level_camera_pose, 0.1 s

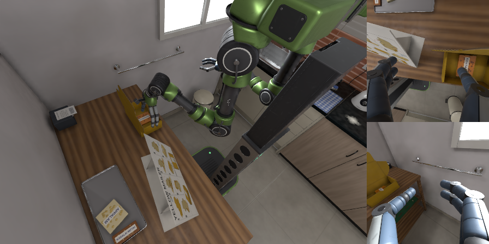R 214 708 994, -90 31 30, 31 0 95, 50, tips 0 -34 145, 12 33 147, -12 33 146. L -109 730 538, -9 95 -29, -56 19 80, 122, tips 0 70 145, 12 -69 147, -12 -69 146. Base. Camera 1834, 9 81 58, 99 -11 0
R553677499410531530531500595050t500500500i500500500m500500500 L473682384491595471444519580122t500500500i500500500m500500500 B500500500

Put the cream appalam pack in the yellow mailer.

L470675367496594466441525577122t500499500
